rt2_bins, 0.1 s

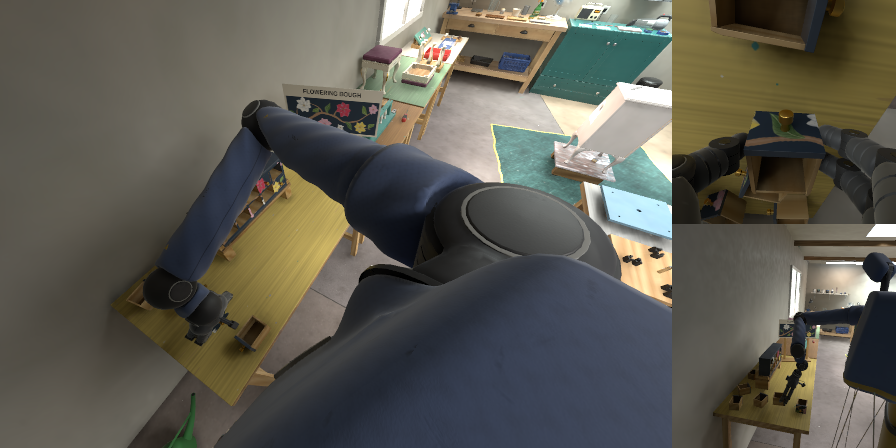R 530 94 91, 36 16 -92, -37 93 1, 65, tips 0 -44 176, 15 43 178, -15 43 178. Base. Camera 110 -55 864, 43 -42 -80, -70 -71 0

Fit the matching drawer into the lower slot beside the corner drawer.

0 128 128 130 128 128 128 172 128 128 128 128 128 128 128 128 128 128 128 128
